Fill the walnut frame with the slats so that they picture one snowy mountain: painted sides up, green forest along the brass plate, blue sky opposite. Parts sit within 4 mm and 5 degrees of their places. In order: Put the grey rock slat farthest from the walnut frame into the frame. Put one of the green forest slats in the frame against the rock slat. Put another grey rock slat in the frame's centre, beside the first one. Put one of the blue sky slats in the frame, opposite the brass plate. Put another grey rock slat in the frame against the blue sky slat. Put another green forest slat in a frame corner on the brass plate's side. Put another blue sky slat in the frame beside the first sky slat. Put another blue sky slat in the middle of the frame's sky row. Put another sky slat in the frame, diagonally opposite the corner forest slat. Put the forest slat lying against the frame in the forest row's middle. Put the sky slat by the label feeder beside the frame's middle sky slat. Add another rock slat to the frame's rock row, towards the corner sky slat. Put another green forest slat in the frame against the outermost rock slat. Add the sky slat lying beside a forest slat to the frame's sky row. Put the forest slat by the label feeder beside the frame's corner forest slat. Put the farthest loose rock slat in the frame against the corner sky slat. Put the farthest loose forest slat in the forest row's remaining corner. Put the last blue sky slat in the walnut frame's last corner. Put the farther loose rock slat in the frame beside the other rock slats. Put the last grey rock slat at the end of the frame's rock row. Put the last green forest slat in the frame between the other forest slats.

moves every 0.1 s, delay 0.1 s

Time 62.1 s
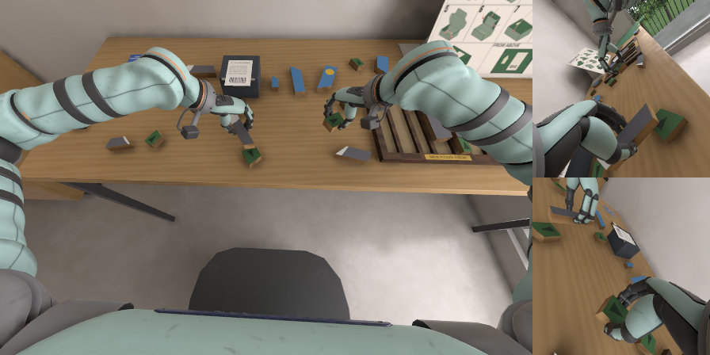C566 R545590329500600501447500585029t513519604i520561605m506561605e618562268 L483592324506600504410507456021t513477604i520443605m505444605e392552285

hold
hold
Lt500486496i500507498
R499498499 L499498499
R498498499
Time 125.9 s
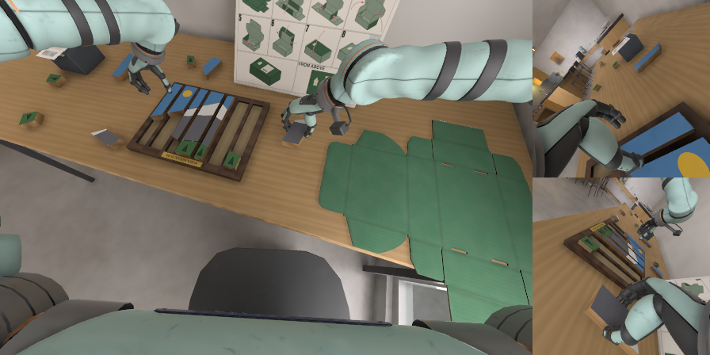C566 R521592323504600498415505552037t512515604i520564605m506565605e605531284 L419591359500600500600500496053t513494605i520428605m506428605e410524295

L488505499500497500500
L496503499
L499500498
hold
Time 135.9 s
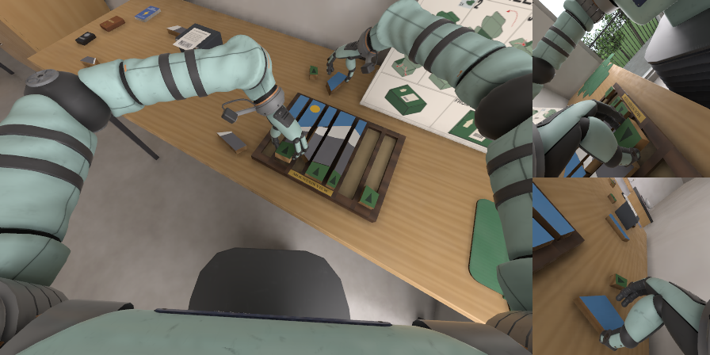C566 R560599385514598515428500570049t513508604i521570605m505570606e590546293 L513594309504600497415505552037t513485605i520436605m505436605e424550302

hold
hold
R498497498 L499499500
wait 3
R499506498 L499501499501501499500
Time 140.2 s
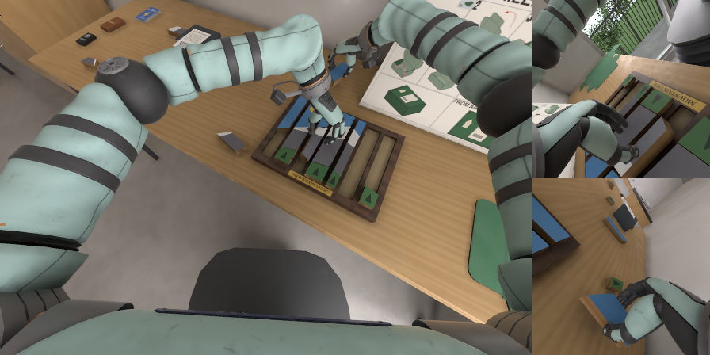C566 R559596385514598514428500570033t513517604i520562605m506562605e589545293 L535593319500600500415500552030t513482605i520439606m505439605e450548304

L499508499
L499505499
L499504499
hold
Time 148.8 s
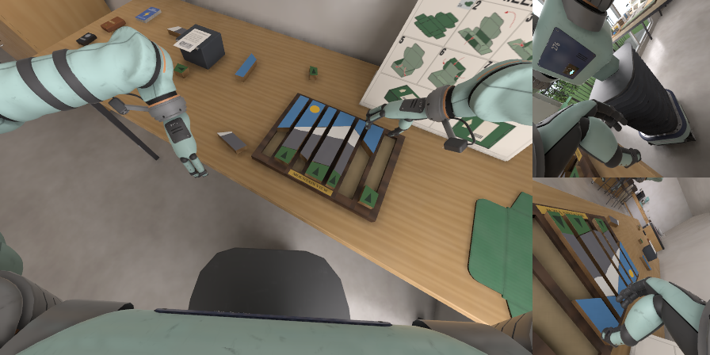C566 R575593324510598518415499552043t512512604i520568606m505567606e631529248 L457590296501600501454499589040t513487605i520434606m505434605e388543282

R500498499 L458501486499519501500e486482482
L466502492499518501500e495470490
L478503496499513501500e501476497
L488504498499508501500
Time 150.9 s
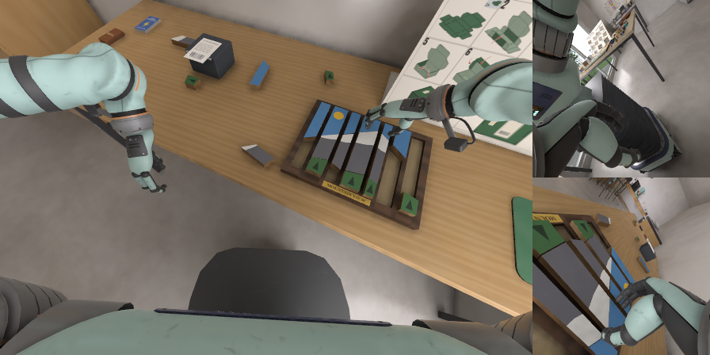C566 R575593324510598518415499552043t512512604i520567605m505567606e630529248 L439592291500600500483500599040t513487605i520434606m505434605e381532273

B520559477
B521562476
B522564475
B523566474
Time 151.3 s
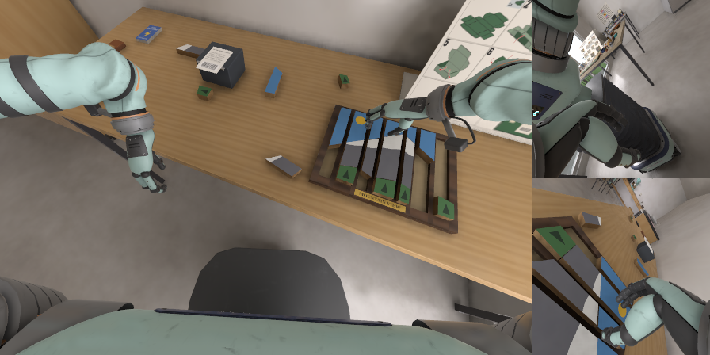C566 R575593324510598518415499552043t512512604i520567605m505567606e630529248 L439592291500600500483500599040t513487605i520434606m505434605e381532273

B524568473
B524569473
B523568473
B523568474
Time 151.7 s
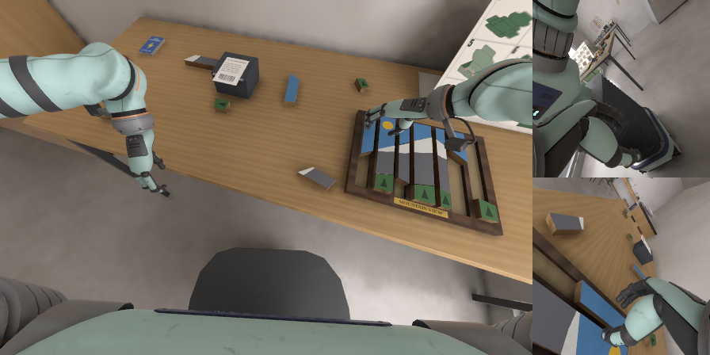C566 R575593324510598518415499552043t512512604i520567605m505567606e631529248 L439592291500600500483500599040t513487605i520434606m505434605e382532273

B523568474
B523567474
B523565474
B522562475
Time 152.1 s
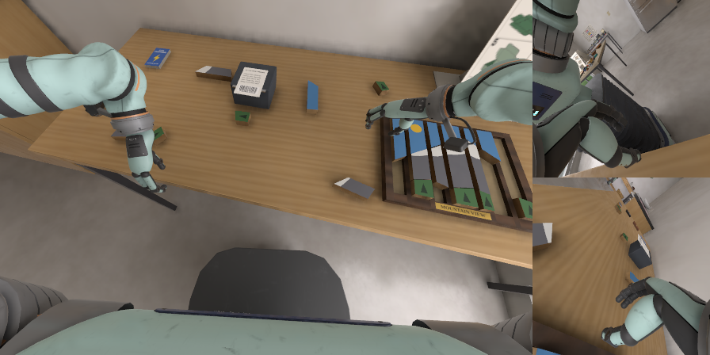C566 R575593324510598518415499552043t512512604i520567605m505567606e631529248 L439592291500600500483500599040t513487605i520434606m505434605e382532273

B521560476
B519558478
B518554479
B517550480
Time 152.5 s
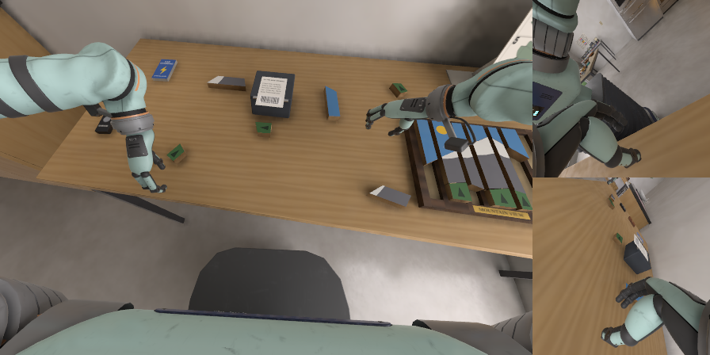C566 R575593324510598518415499552043t512512604i520567605m505567606e631529247 L439592291500600500483500599040t513487605i520434606m505434605e382531273

B516546482
B514542484
B512537485
B511533487
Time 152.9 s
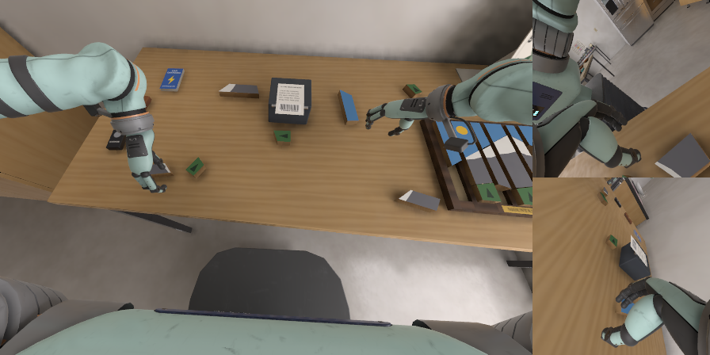C566 R575593324511598518415500552043t512512604i520567605m505567606e631529247 L439592291500600500483500599040t513487605i520434606m505434605e382531272

B509527490
B507521492
B505516493
B503511496
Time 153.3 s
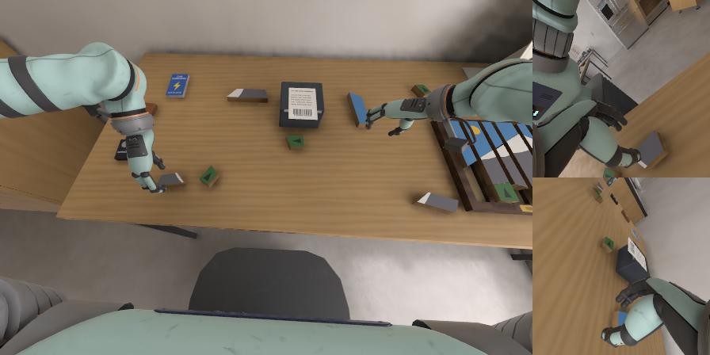C566 R575592324511598518415500552043t512512604i520567605m505567606e631529247 L439592291500600500483500599040t513487605i520434606m505434605e382531273

hold
hold
hold
hold
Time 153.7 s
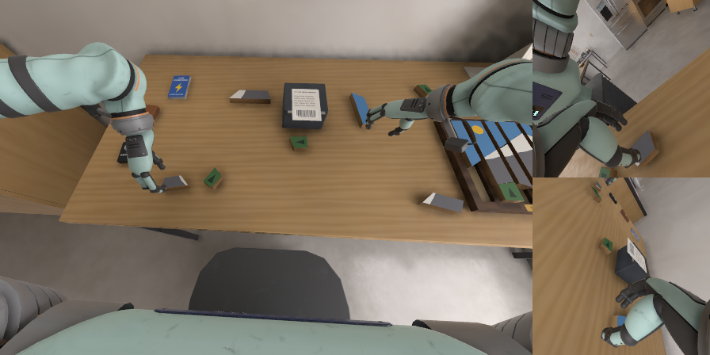C566 R575592324511598518415499552043t512512604i520567605m505567606e631529247 L439592291500600500483500599040t513487605i520434606m505434605e382531273

hold
hold
hold
hold
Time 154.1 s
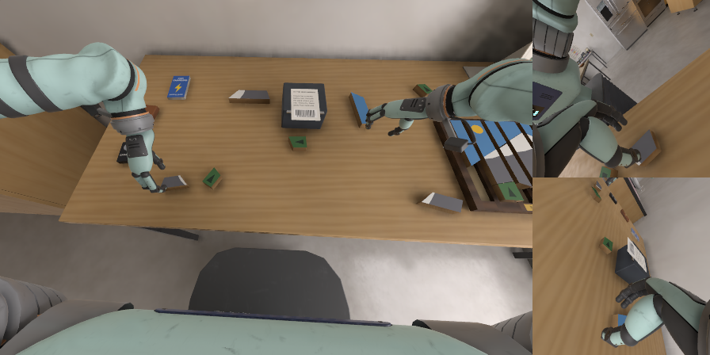C566 R575593324510598518415499552043t512512604i520567605m505567606e631529247 L439592291500600500483500599040t513487605i520434606m505434605e382532273

R492493495500495500500t500498500i500501500m500502500
R482489492500489500500t500494500i500506500m500506500
R472491490501485500500
R464495488501482500500i500504500
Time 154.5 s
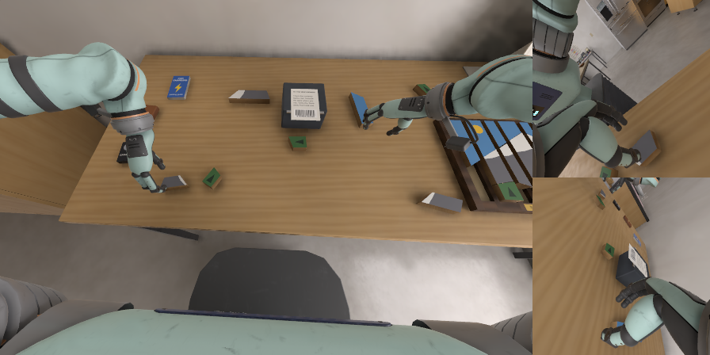C566 R571591323509598519411499545046t512510605i520569605m505569606e630529248 L439592291500600500483500599040t513487605i520434606m505434605e381532273

R458498489500482500500
R455499491500482500500
R453499495500482500500
R453499499500482500500e480511537
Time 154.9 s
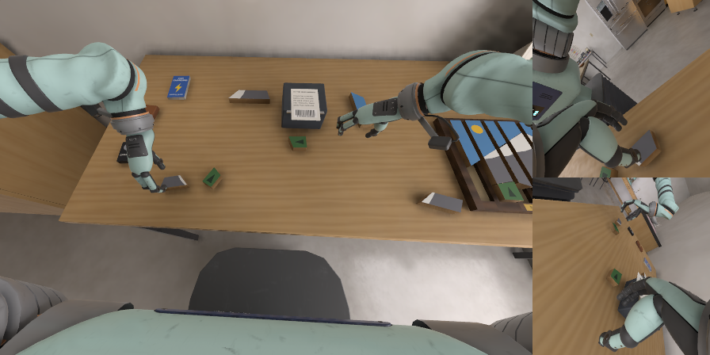C566 R553590319504598522402500519054t512506605i520573605m505573606e627532258 L439592291500600500483500599040t513487605i520434606m505434605e382532273

R453503502501481500500e475512539
R455507504501482501500
R462514506501482501500
R472518506501483500500
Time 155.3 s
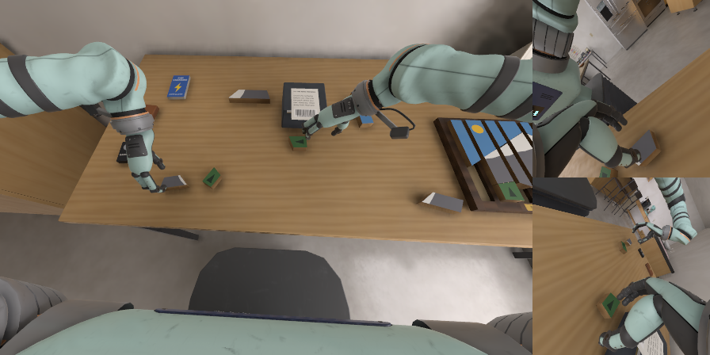C566 R533592319498597522400500491054t512506605i520573605m505573605e617538274 L439592291500600500483500599040t513487605i520434606m505434605e382531273

R483515504501488500500
R491508501500493500500
R497503499500496500500
hold
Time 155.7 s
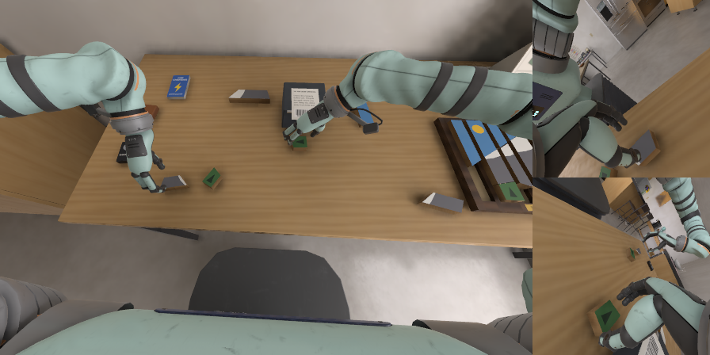C566 R524598322494597521404500472054t512506605i520573605m505573605e609545282 L439592290500600500483500599040t513487605i520434606m505434605e382531272

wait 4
R501498499
hold
hold
R501499499
hold
R500500499 L501501500
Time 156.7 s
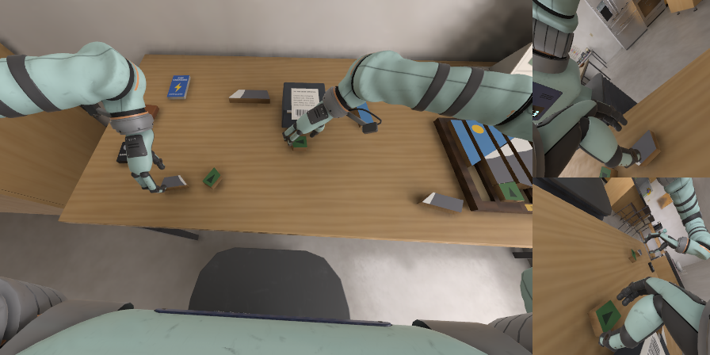C566 R524599322493597522404500471054t512506605i520573605m505573605e609545282 L439592290500600500483500599040t513487605i520434606m505434605e382531272

R500506500 L503511502
R500512501 L504521505500501500500
R500511501501501500500 L503521504
R501507500t500503500i500498500m500497500 L501516500t500495500i500503500m500503500
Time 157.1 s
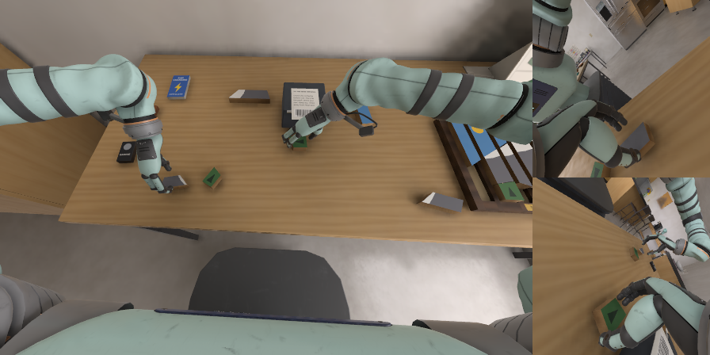C566 R524603322493597522404500471054t512506605i520573605m505573605e608547282 L440599292500600499484501599040t513487605i520434606m505434605e383535275

R500503498500500500500t500509500i500492500m500492500 L500511498501500500500t500489500i500509500m500508500
R500500498t500512500i500488500m500488500 L501507498t500491500i500512500m500512500
Rt500502500i500499500m500499500 L500503499i500506500m500508500
Rt501506499i500499500m500498499 Lt500498499i500502499m500500499
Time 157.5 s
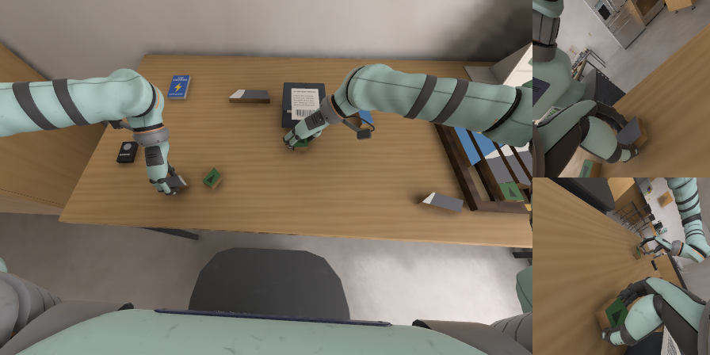C566 R524604322494597522404500471040t512512605i520565606m505566606e608549282 L440604292500600500484500599027t513481605i521442606m505441606e383538276

Rt501513498i500497499m500495498 Lt501490498i499503499m500501499
Rt501516497i499493499m500492498 Lt501484496i499506498m500504498
L501499499t502481495i499508498m500507498
Rt501516497i499492499m500490498 Lt502483495i499509498
Ri500491499 Lt502483495m500508497
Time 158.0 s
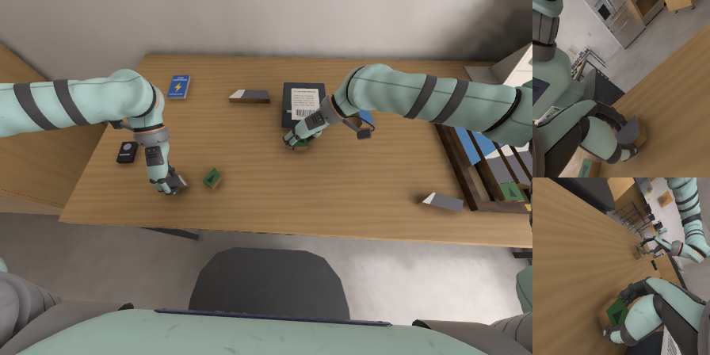C566 R524604322494597522404500471039t513515604i520566605m505567605e608549282 L440604292500600500484500599025t513479605i520441605m506441605e383538276

hold
hold
L501499499
hold
hold
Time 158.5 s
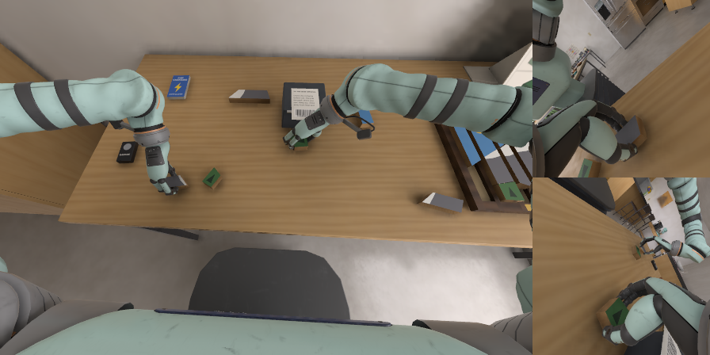C566 R524604322494597522404500471038t513514604i520565605m506566605e608549282 L440604292500600500484500599025t513479604i521441605m506441605e383539276

R500481493 L500481499
R500466487 L500466499
R501471489 L501473498
R501485496 L501486498
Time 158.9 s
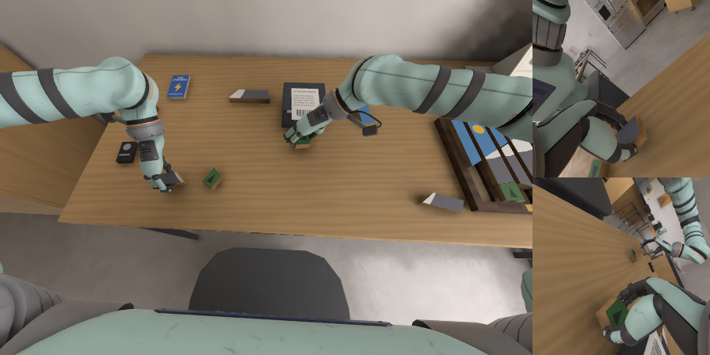C566 R524597320494597522404500471038t513514604i520565605m506566605e610544281 L440597292500600500484500599025t513479604i521441605m506441605e383534274

R500492500 L500492500
R500492500 L500493500
R500494499 L500495499
hold
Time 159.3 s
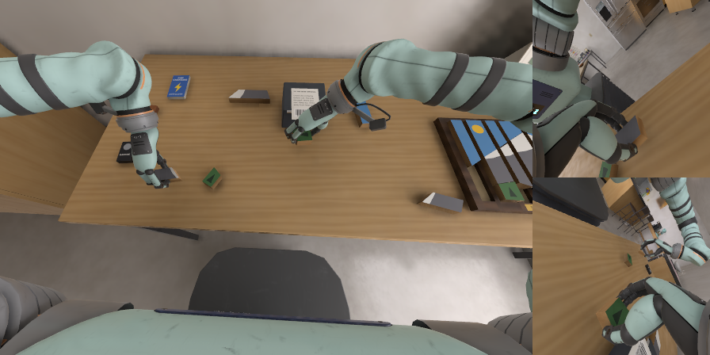C566 R524592319494597522404500471038t513514604i520565605m506566605e610542280 L440592292500600500484500599025t513479604i521441605m506441605e383532274

hold
hold
hold
B500495496
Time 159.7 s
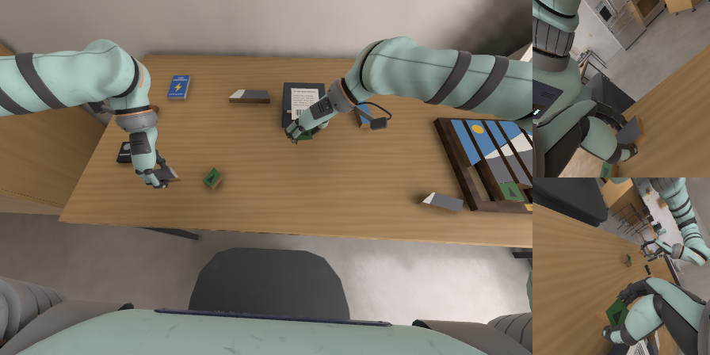C566 R524592319494597522404500471038t513514604i520565605m506566605e610542281 L440592292500600500484500599025t513479604i521441605m506441605e383532274

B500485488
B499475480
B498465472
B498456465
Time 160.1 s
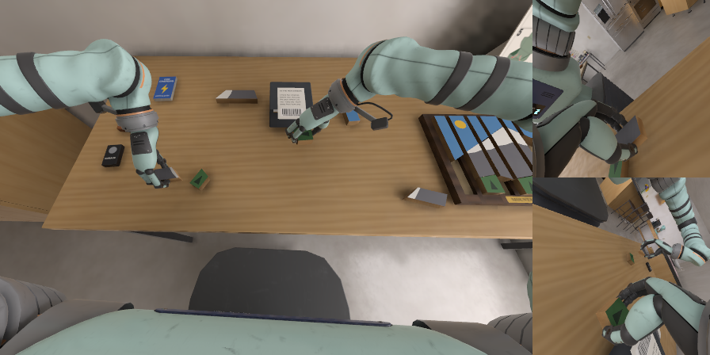C566 R525592319494597522404501471038t513514604i520565605m506566605e609542281 L441592292501600500484500599025t513479604i521441605m506441605e382532273

B498449459
L501498499 B497443454
B496438450
B495435447
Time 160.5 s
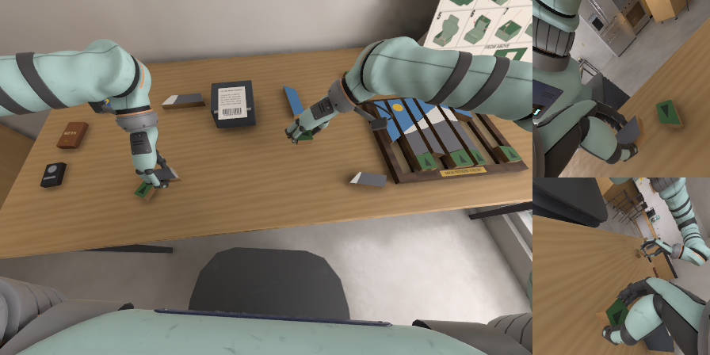C566 R524592319494597522404500471038t513514604i520565605m506566605e611541280 L441592292500600500484500599025t513479604i521441605m506441605e384532274

B495434446
B496434447
B496437449
B496441452
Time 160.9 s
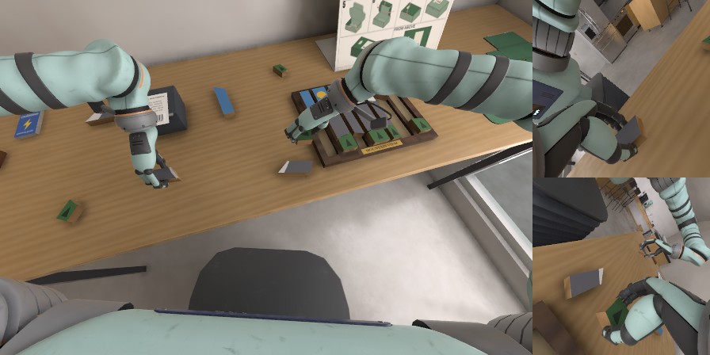C566 R524592319493597522404500471038t513514604i520565605m506566605e604541283 L440592292500600500484500599025t513479604i521441605m506441605e377532272

B497446456
B498453462
B498462469
B499471477
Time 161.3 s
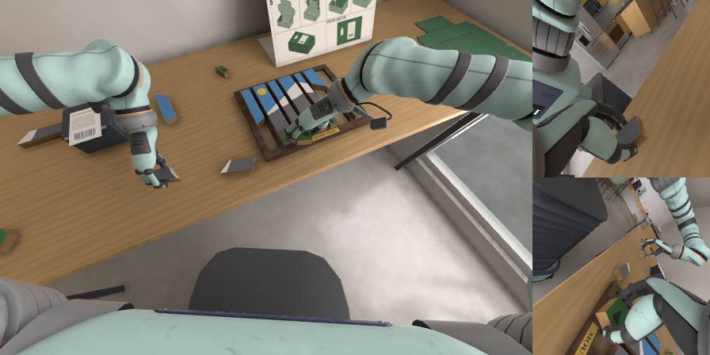C566 R523592319493597522404500471038t513514604i520565605m506566605e606542282 L440592292500600500484500599025t513479604i521441605m506441605e378532273

B500481485
B500491493
hold
hold
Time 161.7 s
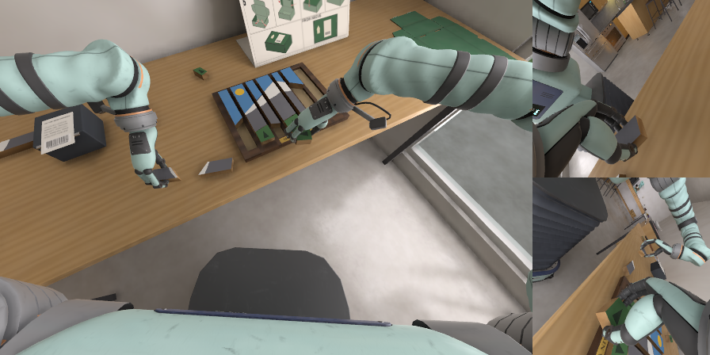C566 R523592319493597522404500471038t513514604i520565605m506566605e609542281 L440592292500600500484500599025t513479604i521441605m506441605e381532274

hold
hold
Lt503483496i499510498m499508498
hold
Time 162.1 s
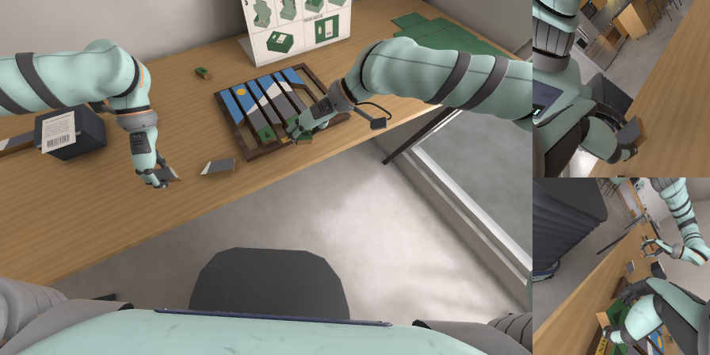C566 R524592319494597522404500471038t513514604i520565605m506566605e610542281 L440592292500600500484500599025t513479604i521441606m506441605e383532274

hold
hold
hold
R502493502500505500500
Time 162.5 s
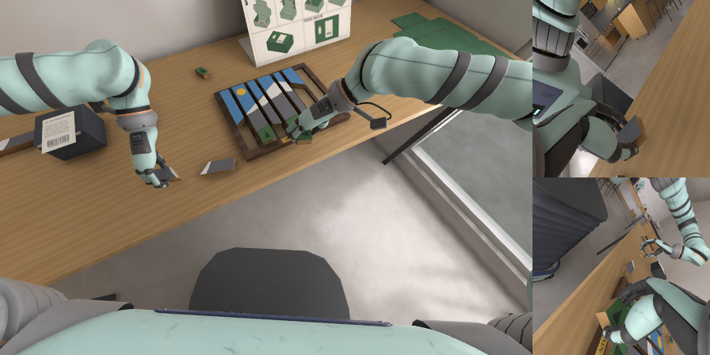C566 R524592319494597522404500471038t513514604i520565605m506566605e610542281 L440592292500600500484500599025t514479605i521442606m505441605e383532274

R504489505500511500500
R506492508501514499500
R507497511501516499500
R509499513500517500500
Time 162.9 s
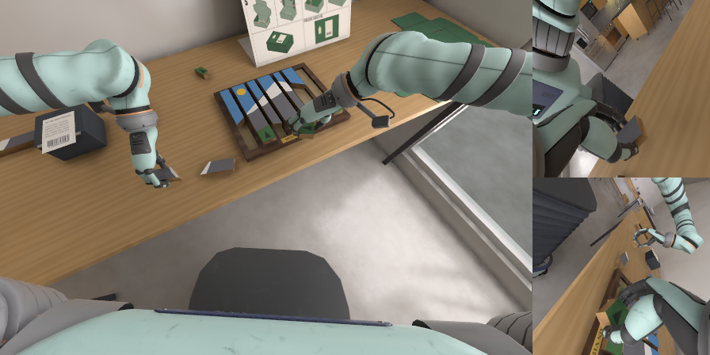C566 R526590322498597523401501488038t513514604i520565605m506566605e611539280 L440592292500600500484500599025t514479605i521442606m505441605e383532274

R510498515501517500500
R509498515501517499500
R509498515501517499500
R509498514501517499500
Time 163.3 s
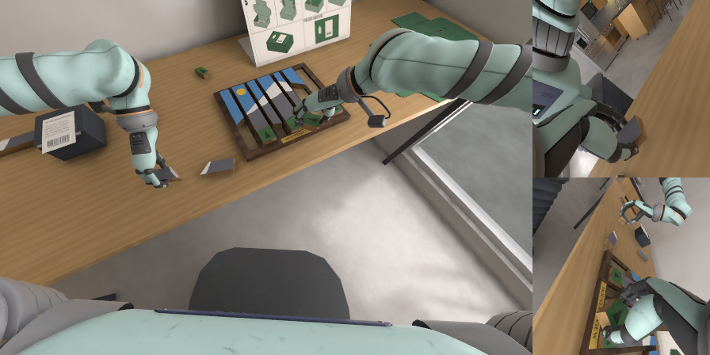C566 R530590328504597523401502511038t513514604i520565605m506566605e612536279 L440592292500600500484500599025t514479605i521442606m505441605e383532274

R509498514501518499500 Lt501483495
R509498515501518499500
R510499515501517499500
R510499515502517500500
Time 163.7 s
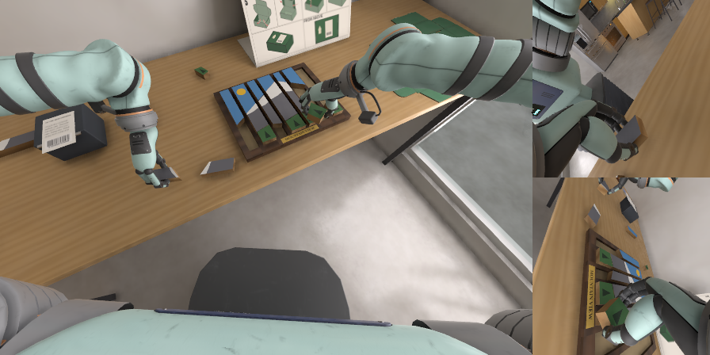C566 R534590336512597521408503540038t513514604i520565605m506566605e611534279 L440592292500600500484500599025t514479605i521442606m505441605e383532274

R509498515502517500500
R509498515502517499500
R509500514501517499500e493498506
R507505512501517499500e492500507
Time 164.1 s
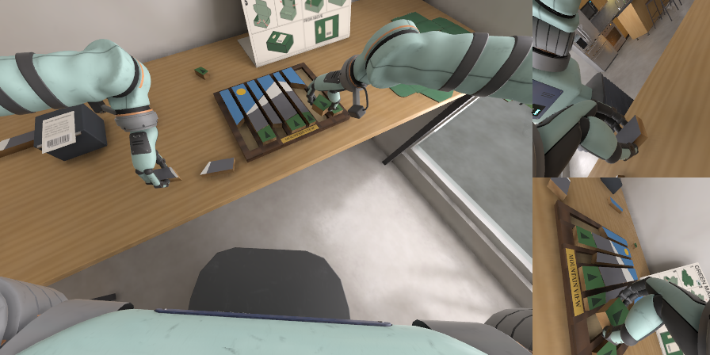C566 R538590343517596520420502560038t513514604i520565605m506566605e610534280 L440592292500600500484500599025t514479605i521442606m505441605e383532274

R505509509502516499500e491504508
R504510505502512500500
R503507502501507500500
R501503500
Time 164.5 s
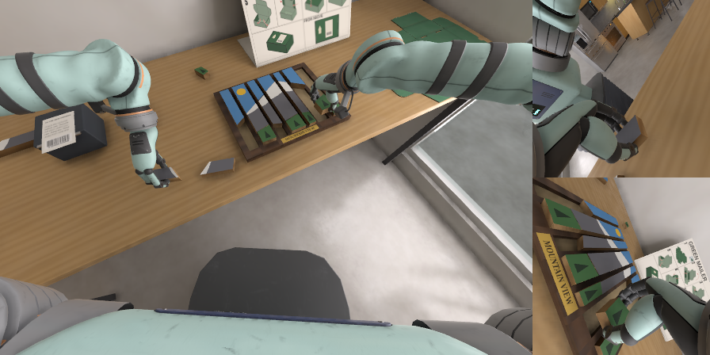C566 R541594347522596516437502577038t513514604i520565605m506566605e607534282 L440592292500600500484500599025t514479605i521442606m505441605e383532274

R500500499500501500500
hold
hold
R500504498
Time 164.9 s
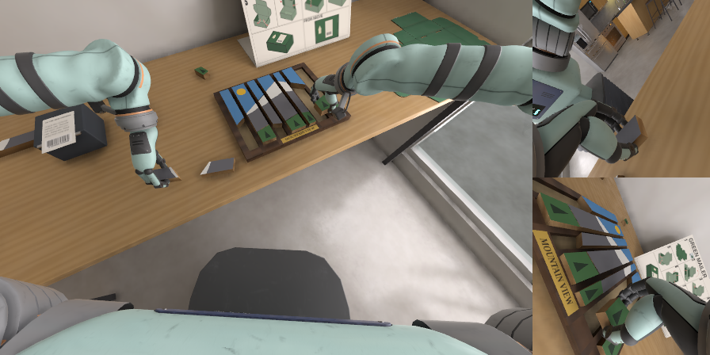C566 R541595347523596516438502579038t513514604i520565605m506566605e607535283 L440592292500600500484500599025t514479605i521442606m505441605e383532274

R499509498501500499500
R500509498
R500507498
R500505498
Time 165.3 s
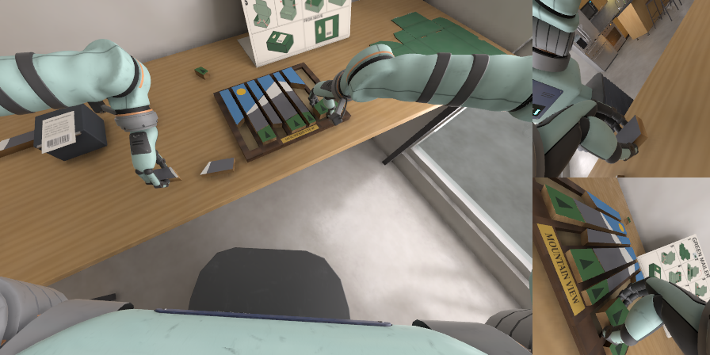C566 R541598347524596517438502579038t513514604i520565605m506566605e606537283 L440592292500600500484500599025t514479605i521442606m505441605e383532274

R500503499
R499501498
R498500498
R499500498499501502500
